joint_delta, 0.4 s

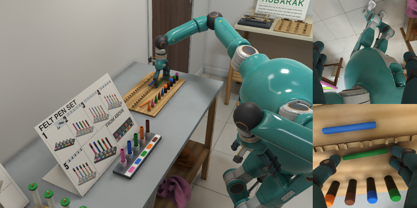R joints 123 109 -112 101 -78 72 -40, 434 -507 28, -1 -1 -100, -60 -80 1, 83, tips 0 -50 146, 12 50 147, -12 50 147. L joints 122 120 -72 131 -39 104 -8, 248 320 210, -34 -24 -91, 60 -80 -1, 126, tips 0 75 145, 12 -74 147, -12 -74 147. Torso joints 373. Base. Camera 628 976 888, -9 -82 -56, -99 11 0

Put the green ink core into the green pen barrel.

R498499499500500497500493t500504500i500495500m500494500 L500499500499500500500500 B500500500
